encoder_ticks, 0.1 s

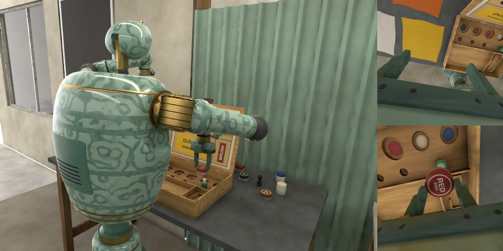R joints 80 32 -93 107 106 -101 108, 415 -110 142, 0 -1 -100, 1 -100 1, 53. L joints 120 56 -93 99 155 -132 93, 449 308 419, 0 0 -100, 0 -100 0, 110. Torso joints 383. Base. Camera -514 -686 599, 79 56 -23, 59 -81 4
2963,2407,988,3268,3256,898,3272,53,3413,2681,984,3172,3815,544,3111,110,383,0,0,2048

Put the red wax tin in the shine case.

2968,2323,996,3169,3264,899,3255,48,3413,2681,985,3172,3815,544,3110,110,383,0,0,2048
